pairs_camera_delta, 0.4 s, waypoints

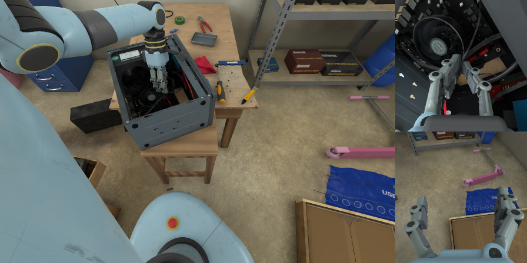R 505 131 346, 43 -37 82, 90 22 -37, 104. L -131 -159 626, 1 74 68, 33 -64 69, 2. Camera 980, 0 -51 -86

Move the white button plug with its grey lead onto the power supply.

R: position x=+0 y=+0 z=+0 | L: position x=+1 y=-15 z=-24 rotation rx=+0.3 ry=+0.2 rz=-0.1 grip=-2
